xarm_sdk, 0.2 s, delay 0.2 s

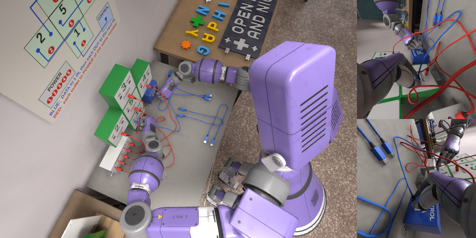R 631 -132 47, 58 19 -79, -21 97 8, 3, tips 13 34 124, 16 59 126, 7 45 62, -10 44 55. L 593 75 123, 77 11 -63, -18 98 -5, 0, tips 15 -40 125, 15 -64 126, 6 -45 63, -10 -43 56. Base. Camera 245 257 1094, 20 -29 -93, -83 -55 -1
right.set_servo_cartesian([630.6, -132.4, 46.7, 174.1, 37.0, -171.6])
right.set_gripper_position(25)
right.move_thumb(12.5, 34.2, 124.4)
right.move_index(15.6, 58.9, 126.0)
right.move_middle(6.9, 45.0, 62.0)
right.move_ring(-9.9, 43.6, 55.3)
left.set_servo_cartesian([593.0, 74.5, 122.7, -175.6, 51.1, -166.3])
left.set_gripper_position(0)
left.move_thumb(14.9, -40.5, 125.0)
left.move_index(14.9, -64.2, 126.2)
left.move_middle(6.4, -44.8, 62.7)
left.move_ring(-9.8, -43.4, 55.6)
base.move(0.0, 0.0, 0.0)

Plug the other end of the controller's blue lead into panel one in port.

right.set_servo_cartesian([638.0, -130.2, 46.5, 173.6, 36.4, -171.9])
right.set_gripper_position(0)
right.move_thumb(15.1, 46.0, 121.2)
right.move_index(17.5, 46.5, 122.0)
right.move_middle(6.8, 45.0, 61.9)
right.move_ring(-9.9, 43.7, 55.3)
left.set_servo_cartesian([594.3, 75.3, 122.4, -175.6, 51.2, -166.3])
left.move_thumb(17.1, -63.9, 115.1)
left.move_index(19.1, -40.1, 117.3)
left.move_middle(6.4, -44.9, 62.8)
base.move(0.0, -0.1, 0.0)
